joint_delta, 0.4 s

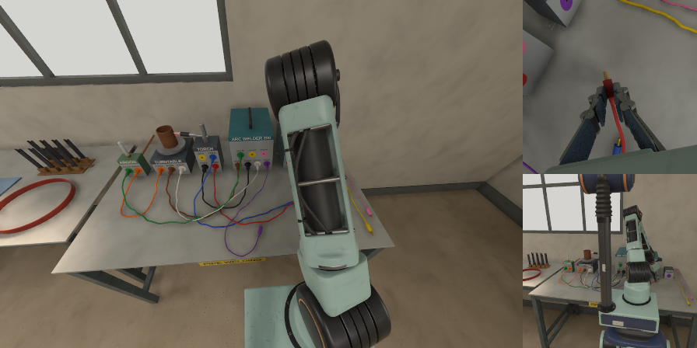R joints -17 37 -29 118 2 9 41, 529 -145 854, 29 -31 -91, -73 -68 0, 14. Torso joints 344. Base. Head -4 46. Camera 0 129 1481, 69 -5 -72, -7 -100 0

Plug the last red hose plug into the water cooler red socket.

R697470730441405501276486 B500500500 E501500
